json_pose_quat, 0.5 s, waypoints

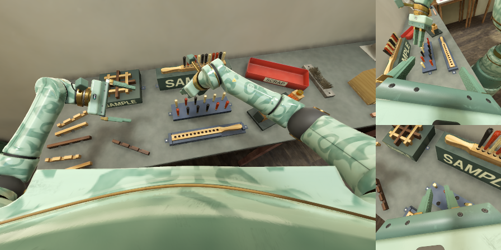R 509 5 180, 40 46 -79, 78 -62 4, 30. L 390 208 241, 7 -89 -44, -92 11 -38, 110. Camera 85 -1 677, 45 -1 -90, -1 -100 0
{"right": {"position": [0.509, 0.005, 0.180], "rotation": [0.124, -0.851, -0.415, -0.297], "gripper": 0.030}, "left": {"position": [0.390, 0.208, 0.241], "rotation": [0.264, 0.484, -0.697, 0.457], "gripper": 0.110}}

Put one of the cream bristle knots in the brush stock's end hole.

{"right": {"position": [0.523, 0.048, 0.094], "rotation": [0.155, -0.801, -0.505, -0.281]}}
